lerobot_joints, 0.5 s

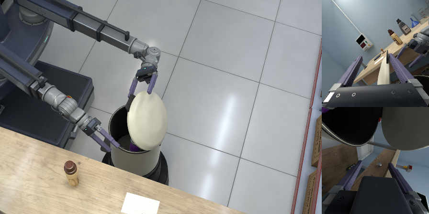R joints 17 12 12 2 -25 -97, 664 -353 820, 87 -25 -42, 43 -2 90, 80. L joints -9 114 129 104 -76 50, 708 -161 974, 9 -97 23, -78 -21 -58, 80. Torso joints 431. Camera 946 -926 2340, -9 47 -88, 94 32 8
{"right_j1.pos": 16.8, "right_j2.pos": 12.1, "right_j3.pos": 12.1, "right_j4.pos": 1.7, "right_j5.pos": -24.8, "right_j6.pos": -97.5, "right_grip.pos": 100, "left_j1.pos": -8.9, "left_j2.pos": 114.4, "left_j3.pos": 129.5, "left_j4.pos": 103.6, "left_j5.pos": -76.2, "left_j6.pos": 49.8, "left_grip.pos": 100, "t1.pos": 431.1}

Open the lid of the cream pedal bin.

{"right_j1.pos": 16.8, "right_j2.pos": 12.1, "right_j3.pos": 12.1, "right_j4.pos": 1.7, "right_j5.pos": -24.8, "right_j6.pos": -97.5, "right_grip.pos": 100, "left_j1.pos": -8.6, "left_j2.pos": 149.3, "left_j3.pos": 164.0, "left_j4.pos": 111.2, "left_j5.pos": -73.1, "left_j6.pos": 68.6, "left_grip.pos": 100, "t1.pos": 431.1}
